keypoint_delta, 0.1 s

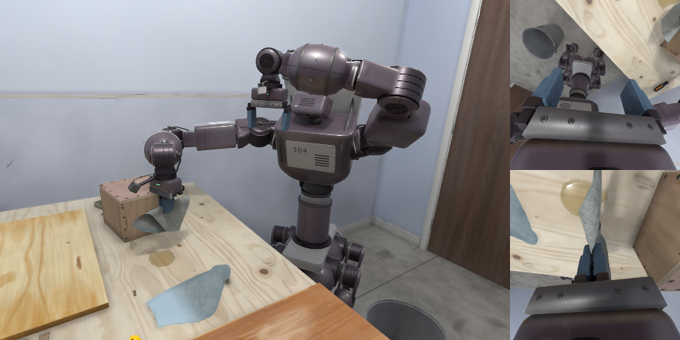R -269 398 874, 0 100 1, -83 -1 56, 3. L 43 124 872, 0 100 0, -91 0 41, 94. Camera 1349, 1 29 96, 100 -3 0

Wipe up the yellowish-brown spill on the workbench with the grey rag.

R502513499503500497495500502 L500500500
